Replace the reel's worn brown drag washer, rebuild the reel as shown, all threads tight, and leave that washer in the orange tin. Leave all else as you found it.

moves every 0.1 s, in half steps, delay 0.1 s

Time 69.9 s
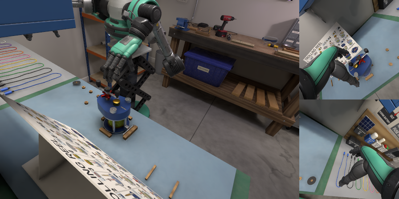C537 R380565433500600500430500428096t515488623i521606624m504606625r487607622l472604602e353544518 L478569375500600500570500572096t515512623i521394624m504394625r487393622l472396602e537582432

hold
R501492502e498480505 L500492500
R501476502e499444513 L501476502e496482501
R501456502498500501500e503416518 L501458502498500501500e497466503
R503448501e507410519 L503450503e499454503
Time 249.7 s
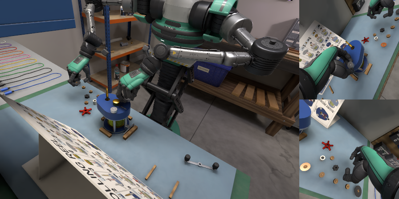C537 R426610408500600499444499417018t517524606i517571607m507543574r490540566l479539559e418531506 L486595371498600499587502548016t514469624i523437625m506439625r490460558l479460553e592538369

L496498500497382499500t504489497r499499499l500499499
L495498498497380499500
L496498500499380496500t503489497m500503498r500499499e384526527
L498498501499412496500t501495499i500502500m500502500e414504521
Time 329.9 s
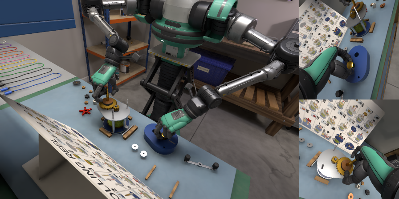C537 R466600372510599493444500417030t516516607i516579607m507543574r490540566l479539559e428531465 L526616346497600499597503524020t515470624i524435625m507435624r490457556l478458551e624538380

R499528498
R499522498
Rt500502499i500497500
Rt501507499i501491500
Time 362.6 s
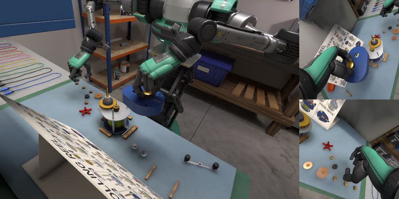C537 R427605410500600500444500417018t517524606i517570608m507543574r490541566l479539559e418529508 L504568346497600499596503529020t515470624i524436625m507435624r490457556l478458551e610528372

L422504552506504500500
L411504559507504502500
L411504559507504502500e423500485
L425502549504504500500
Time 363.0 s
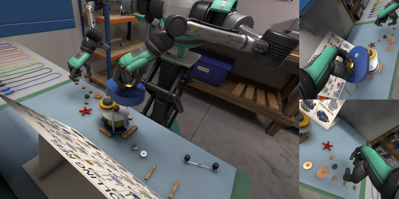C537 R427605410500600500444500417018t517524606i517570608m507543574r490541566l479539559e418529508 L488569356497600504596502527020t514470624i524436625m507435624r490457556l478458551e597530368

L446502537503504501500
L470500523
L488498509501500502500
L499510503
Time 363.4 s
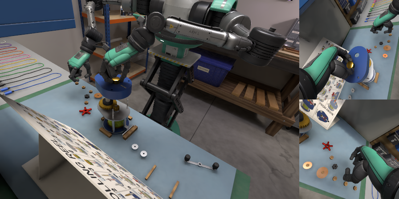C537 R427605410500600500444500417018t517524606i517570608m507543574r490541566l479539559e418529508 L475570365497600507597501525020t514470624i524436625m507435624r490457556l478458551e585530367

L502528499t503481494i498508498m499510496
L502544499
L500548500
L501550502
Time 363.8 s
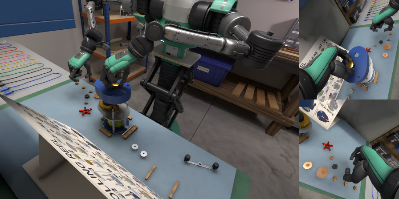C537 R427605410500600500444500417018t517524606i517570608m507543574r490541566l479539559e418529508 L475577365497600507597502525020t515470624i523435625m506435624r490457556l478458551e585532367

L501550502
L502548499e501514502
L502540499e501510502
L500526500
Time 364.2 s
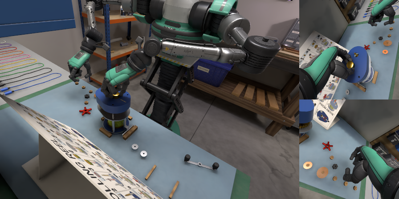C537 R427605410500600500444500417018t517524606i517570608m507543574r490541566l479539559e418529508 L475586365497600507597501525020t516470624i523435625m506435624r490457556l478458551e585536368

L501510502
Lt500482494i499510497
hold
L500498500
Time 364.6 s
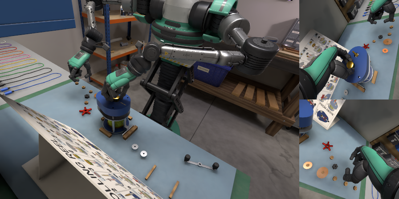C537 R427605410500600500444500417018t517524606i517570608m507543574r490541566l479539559e418529508 L476590365497600507597502525020t515470624i524435625m506435624r490457556l478458551e585537368

hold
hold
L500500500503502503500
L501502497504504505500
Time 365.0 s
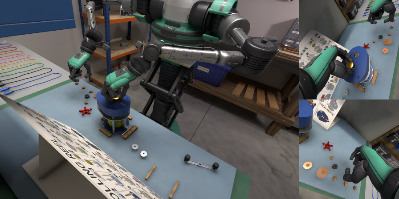C537 R427605410500600500444500417018t517524606i517570608m507543574r490541566l479539559e418529508 L475590365496600507597502525020t515470624i524435625m506435624r490457556l478458551e585537368

L501504497
hold
L502502499
hold
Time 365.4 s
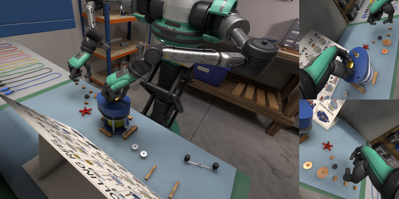C537 R427605410500600500444500417018t517524606i517570608m507543574r490541566l479539559e418529508 L475590364495599509597503523020t515470624i524435625m506435624r490457556l478458551e586538368

L501502502
R500500500 L501504504
L499504503
L498504501
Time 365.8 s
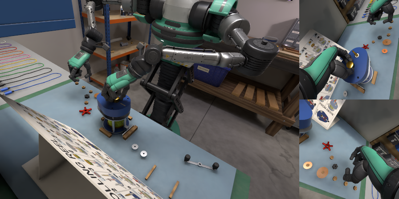C537 R427605410500600500444500417018t517524606i517570608m507543574r490541566l479539559e418529508 L476591365495599509597503523020t515470624i524435625m506435624r490457556l478458551e586538368

L499504498
L501506497
hold
L502508499
L502510499
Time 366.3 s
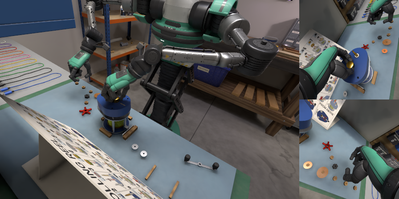C537 R427605410500600500444500417018t517524606i517570608m507543574r490541566l479539559e418529508 L475591365495599509597503523020t515470624i524435625m506435624r490457556l478458551e586539368

L500514500
L500516500
L499518498
L501520497
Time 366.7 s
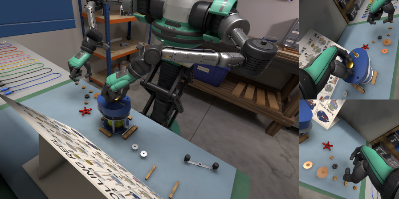C537 R427605410500600500444500417018t517524606i517570608m507543574r490541566l479539559e418529508 L475591365495600508597503523020t515470623i524435625m506435624r490457556l478458551e586539368

L503522497
L504524499
L502526499t502482494m500509497
L500528500
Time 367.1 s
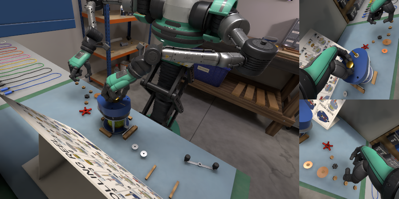C537 R427605410500600500444500417018t517524606i517570608m507543574r490541566l479539559e418529508 L476591365495600508597503523020t515469623i524434625m506434624r490457556l478458551e586539368

L499530498
L497514497501500504500
L502500499
L502500499
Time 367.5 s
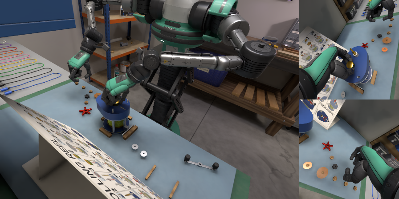C537 R427605409500600500444500417018t517524606i517570608m507543574r490541566l479539559e418529508 L475595365495599509597503523020t516470623i524435625m505435624r490457556l478458551e586540368

hold
Lt501480494i498508498m500507498
hold
Lt501486496i499506499m500505499
Lt500496499i500502500m500502500
Lt500501500i500500499m500500499
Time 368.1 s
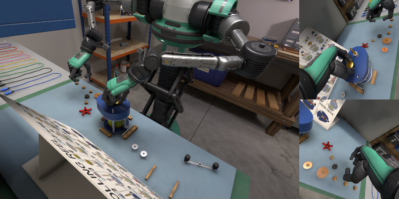C537 R427605410500600500444500417018t517524606i517570608m507543574r490541566l479539559e418529508 L476595365494599509597504523021t515471624i524434626m505434625r490457556l478458551e586540368

L500502500t500501499i500499499m500499499
Lt500502500i500498500m500498500
Lt500502500i500498500m500497500
L500496500t500507500i500494500m500493500r500501502l500501501
L500486500t500508500i500493500m501493500r500502504l500502504
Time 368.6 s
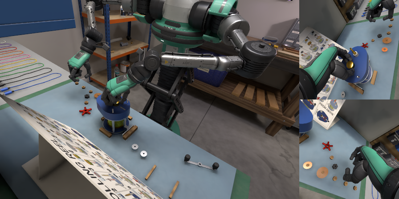C537 R427605410500600500444500417018t517524606i517570608m507543574r490541566l479539559e418529508 L476596364494599509597503523027t515473624i524432625m505431624r490457556l478458551e586541368

L500476500m501495501r500501503l501503504
L500474500r500501506l501501505
L500478500t500502501
L500486500i500499500r500501505l500500503
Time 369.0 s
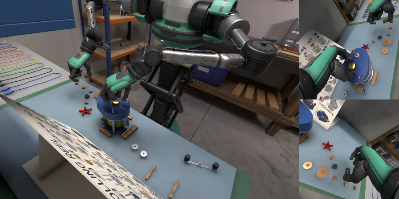C537 R427605410500600500444500417018t517524606i517570608m507543574r490541566l479539559e418529508 L475591364494599509597503523040t515481624i524426625m506425625r490459562l479461556e586539368

Lr500500502
Lr500500502l500500502
hold
L504500499500498500500t500496500i500503500m500503500
L515500483499494498500t500495500i500504500m500505500
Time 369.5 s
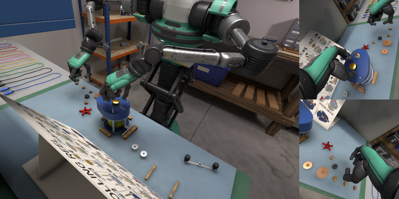C537 R427605410500600500444500417018t517524606i517570608m507543574r490541566l479539559e418529508 L476590364494599509597503523042t515482625i524425625m506425625r490460566l478461559e586539368

L527500466497486499500i500504500
L541500447497478499500t500496499i499501500e535488501
L552502436497474497500t501489498i499504500m500504499r500500498l501500498
L556508430497470497500t500497499i500501500m500502499r499500500l501500500
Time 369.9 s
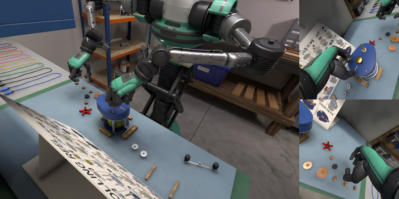C537 R427605410500600500444500417018t517524606i517570608m507543574r490541566l479539559e418529508 L482590356494600507594503535031t515476624i524429625m506430625r490460566l478461559e591538368

L553522434497468497500t499503500m500499500r500500501l500500501
L546538443494468496500t499506501r500500501
L537552453494468496500
L529570465495468498500
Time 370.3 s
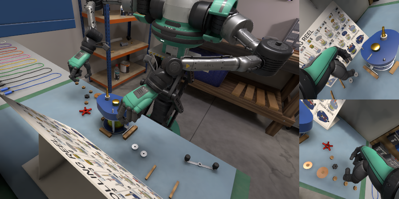C537 R427605410500600500444500417018t517524606i517570608m507543574r490541566l479539559e418529508 L492595343495600503585502553030t515475624i524430625m506430625r490460566l479461560e598538370

L522580474495468498500e495526504
L514584486497472497500
L509578490497476497500
L506560493497480497500
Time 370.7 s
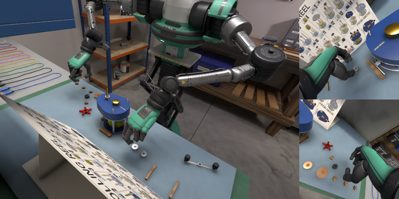C537 R427605410500600500444500417018t517524606i517570608m507543574r490541566l479539559e418529508 L497613337497600500569502572032t515477624i524430625m506430625r490460566l478461560e598544371

L503538497497486499500
L501518497
hold
hold
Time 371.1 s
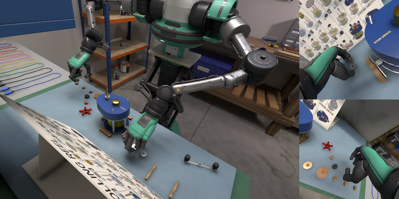C537 R427605410500600500444500417018t517524606i517570608m507543574r490541566l479539559e418529508 L498620336498600498563502578032t515477624i524430625m506430625r490460566l478461560e595548372

L500500500
L500508500
L500518500498500501500
L502520499
L503518501t500497500i500502500m500502500
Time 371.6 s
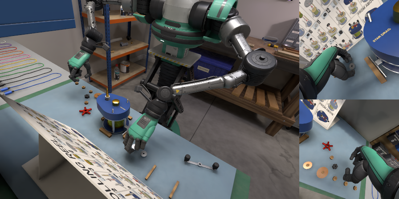C537 R427605410500600500444500417018t517524606i517570608m507543574r490541566l479539559e418529508 L498622336498600498563503578032t515477624i524430625m506430625r490460566l478461560e595549372

L501510502t500494500i500507500m500504500
Li500504500m500504500
Lt500495500i500504500m500504500
Lt500496500i500504500m500504500
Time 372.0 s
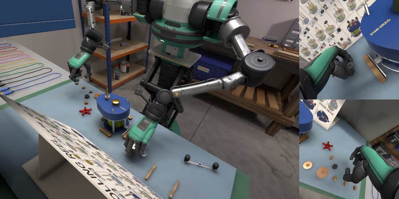C537 R427605410500600500444500417018t517524606i517570608m507543574r490541566l479539559e418529508 L498625336498600497563503578024t515473624i524434625m506433625r490460566l478461560e594551372

Lt500496500m500504500
Lt500498499i499500500m500500499
Lt501493498i499502499m500501499r500500498l501500498
Lt501488496i499505498m500504498r500500497
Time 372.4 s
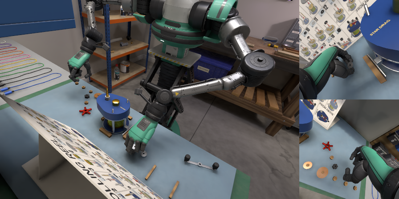C537 R427605410500600500444500417018t517524606i517570608m507543574r490541566l479539559e418529508 L498625336498600497563503578018t515470625i524437626m506437625r490460566l478461560e594550372

Lt501491497m500504499r500500497l501500497
L500490500499496498500t501493498r500500497
L499468503499490498500r500500497l501500497
L497442508500480500500r500500497e500480494
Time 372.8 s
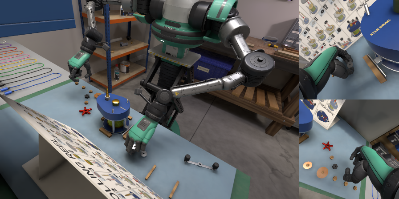C537 R427605410500600500444500417018t517524606i517570608m507543574r490541566l479539559e418529508 L498624336498600497562503579017t515468624i524436625m506437625r490460563l479461557e594550372

L497420510500470500500r500500497l500500498e496472491
L498404512500464500500t501492498r500500497l500500498
L498396512499462498500t501490498i499506499m500504499l500500498
L496398517499462498500t501489497r500499498l500499498
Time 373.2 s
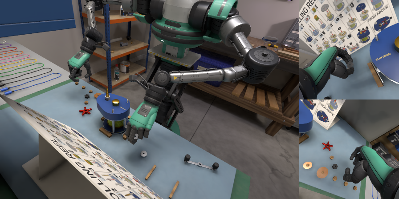C537 R427605410500600500444500417018t517524606i517570608m507543574r490541566l479539559e418529508 L498611338498600497548504588017t515468624i524436625m506437625r490460560l479461554e594546370

L491404527500460500500i499506498e461472489
L487422548502458499500t501489497i499507498m500506498l500499499
L481450572501456497500r499499499l500499499
L477478589501458497500
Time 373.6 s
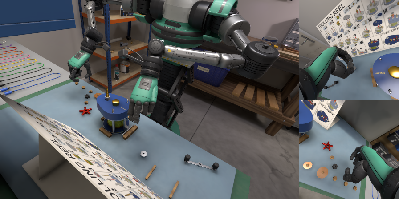C537 R427605410500600500444500417018t517524606i517570608m507543574r490541566l479539559e418529508 L496589344499600496517504598016t515468624i524437625m506437625r491459557l479459552e587541369

L476498591499462498500
L478510580499468498500m499505498r500498499e431512510
L484518558499476498500e447500508
L492518533501486497500e467494504
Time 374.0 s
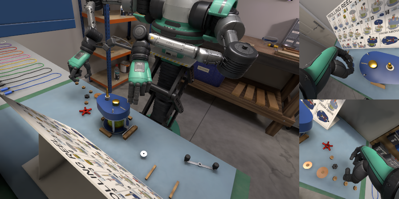C537 R427605410500600500444500417018t517524606i517570608m507543574r490541566l479539559e418529508 L492587362500600496489504599016t515468624i524437625m506437625r490458556l478459551e572543370

L498510516502494499500t501490498m500504499l500499500e486496501
Lt501492498i499505499m500503499
hold
hold
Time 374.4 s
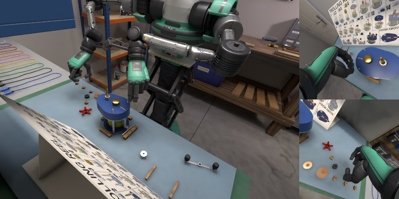C537 R427605410500600500444500417018t517524606i517570608m507543574r490541566l479539559e418529508 L490589367501600496483504598016t515468624i524437625m506437625r490457556l478458551e568543370

L490502508501500502500e491488499
L482502514501500504500e483482500
L479502517501500504500e481482501
L482502516501500504500e484486502
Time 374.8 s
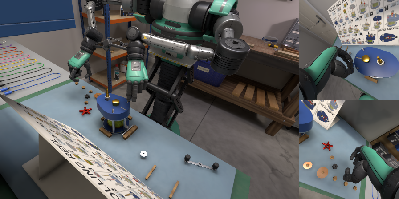C537 R427605410500600500444500417018t517524606i517570608m507543574r490541566l479539559e418529508 L489590368500600497483503598016t515468624i524437626m506437625r490457556l478458551e566541370

L490504508e489488500
L497506503e496490500
hold
hold
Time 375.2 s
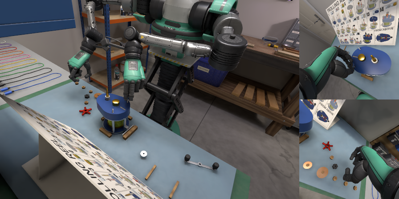C537 R427605410500600500444500417018t517524606i517570608m507543574r490541566l479539559e418529508 L486591370498600498482502598016t515468624i524437626m506437625r490457556l478458551e563538371

hold
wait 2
L500502500
L500506500
L500506500t500492498
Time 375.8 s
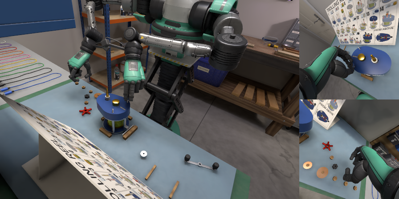C537 R427605410500600500444500417018t517524606i517570608m507543574r490541566l479539559e418529508 L486591370498600498482502598016t515468624i524437626m506437625r490457556l478458551e564538371

L500506500
L500508500
L502508499
L502506499
